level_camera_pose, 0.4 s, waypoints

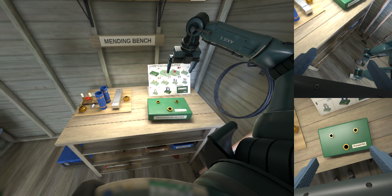R 173 206 505, -3 94 34, 100 1 4, 110. L -379 240 107, 52 73 45, 64 2 -77, 110. Base. Head -28 38. Camera 585, 0 62 79, 100 0 0
R543551376497594534600501504110 L405560277552573545564502423110 B500500500 E500500

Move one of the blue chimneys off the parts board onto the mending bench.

R543551376498594534600501504110 B522516507
